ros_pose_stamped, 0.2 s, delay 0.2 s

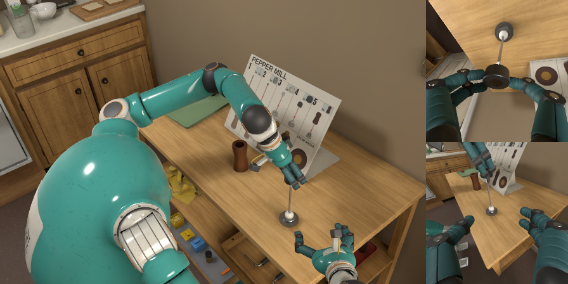R 470 -319 158, 25 89 -37, 96 -27 0, 80, tips 0 -49 146, 12 48 147, -12 48 147. L 498 -140 175, 41 -12 -90, 4 99 -11, 32, tips 0 25 130, 12 -25 131, -12 -23 131. Base. Camera 92 -820 960, 21 74 -64, 94 -33 -8
right_pose: {position: {x: 0.4698, y: -0.3193, z: 0.1582}, orientation: {x: -0.661, y: -0.498, z: -0.447, w: 0.340}}
right_gripper: {position: 0.0795}
right_thumb: {thumb_x: 0.0000, thumb_y: -0.0490, thumb_z: 0.1455}
right_index: {index_x: 0.0115, index_y: 0.0476, index_z: 0.1466}
right_middle: {middle_x: -0.0115, middle_y: 0.0476, middle_z: 0.1466}
left_pose: {position: {x: 0.4975, y: -0.1401, z: 0.1755}, orientation: {x: 0.006, y: 0.975, z: -0.059, w: 0.212}}
left_gripper: {position: 0.0319}
left_thumb: {thumb_x: 0.0000, thumb_y: 0.0249, thumb_z: 0.1296}
left_index: {index_x: 0.0115, index_y: -0.0255, index_z: 0.1307}
left_middle: {middle_x: -0.0115, middle_y: -0.0227, middle_z: 0.1307}
base: {forward: 0.0000, left: 0.0000, turn_left: 0.000}

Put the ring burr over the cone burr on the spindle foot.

right_pose: {position: {x: 0.4697, y: -0.3192, z: 0.1582}, orientation: {x: -0.661, y: -0.498, z: -0.447, w: 0.340}}
right_gripper: {position: 0.0799}
right_thumb: {thumb_x: 0.0000, thumb_y: -0.0492, thumb_z: 0.1455}
right_index: {index_x: 0.0115, index_y: 0.0480, index_z: 0.1466}
right_middle: {middle_x: -0.0115, middle_y: 0.0480, middle_z: 0.1466}
left_pose: {position: {x: 0.4967, y: -0.1410, z: 0.1462}, orientation: {x: 0.008, y: 0.976, z: -0.050, w: 0.214}}
left_gripper: {position: 0.0170}
left_thumb: {thumb_x: 0.0000, thumb_y: 0.0174, thumb_z: 0.1265}
left_index: {index_x: 0.0115, index_y: -0.0181, index_z: 0.1283}
left_middle: {middle_x: -0.0115, middle_y: -0.0188, middle_z: 0.1293}
